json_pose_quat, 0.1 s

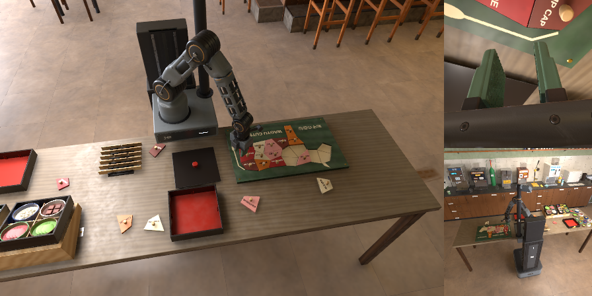R 302 280 90, -1 1 -100, 84 54 0, 32. Base. Camera 1135 42 1148, -63 11 -77, 18 98 0
{"arm": {"position": [0.302, 0.280, 0.090], "rotation": [0.004, -0.477, -0.879, -0.001], "gripper": 0.032}, "base": [0.000, 0.000, 0.000]}

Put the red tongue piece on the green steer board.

{"arm": {"position": [0.319, 0.212, 0.090], "rotation": [0.004, -0.496, -0.868, -0.001]}}
